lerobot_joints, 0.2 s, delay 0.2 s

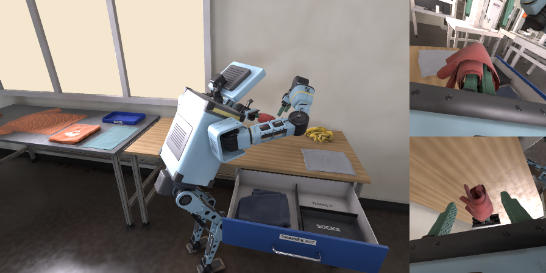R joints 127 24 -70 74 113 -103 128, 536 -82 511, -15 36 -92, -93 -38 1, 80. L joints 108 55 -90 124 -137 0 -140, 490 37 439, 36 -93 -6, -93 -36 4, 4. Torso joints 394. Base. Camera -472 -1144 1031, 36 82 -44, 91 -42 -3
{"right_j1.pos": 127.3, "right_j2.pos": 23.6, "right_j3.pos": -69.7, "right_j4.pos": 74.4, "right_j5.pos": 112.6, "right_j6.pos": -102.7, "right_j7.pos": 127.6, "right_grip.pos": 73, "left_j1.pos": 108.3, "left_j2.pos": 54.8, "left_j3.pos": -89.5, "left_j4.pos": 123.8, "left_j5.pos": -136.7, "left_j6.pos": 0.3, "left_j7.pos": -139.5, "left_grip.pos": 4, "t1.pos": 394.1, "forward.pos": 0.0, "left.pos": 0.0, "turn_left.pos": 0.0}

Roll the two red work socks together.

{"right_j1.pos": 127.3, "right_j2.pos": 23.6, "right_j3.pos": -69.7, "right_j4.pos": 74.4, "right_j5.pos": 112.6, "right_j6.pos": -102.7, "right_j7.pos": 127.6, "right_grip.pos": 73, "left_j1.pos": 108.0, "left_j2.pos": 54.8, "left_j3.pos": -89.3, "left_j4.pos": 123.7, "left_j5.pos": -148.0, "left_j6.pos": 0.1, "left_j7.pos": -150.8, "left_grip.pos": 0, "t1.pos": 394.1, "forward.pos": 0.0, "left.pos": 0.0, "turn_left.pos": 0.0}
